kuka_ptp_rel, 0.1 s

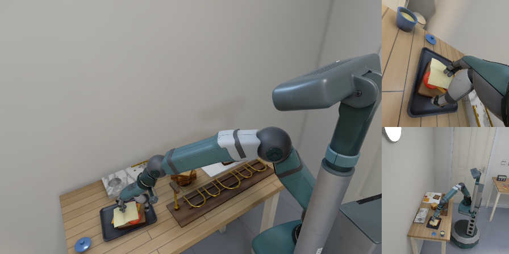R joints -65 27 88 28 -8, 321 582 47, 8 -2 -100, 32 95 0, 73, tips 15 3 124, 21 90 126, 4 91 126. Torso joints 456. Camera -306 504 731, 84 -20 -50, -26 -96 -4

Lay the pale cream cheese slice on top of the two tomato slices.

PTP_REL {A1 0.01, A2 -0.16, A3 0.20, A4 -0.04, A5 -0.01}
GRIP(72.7)
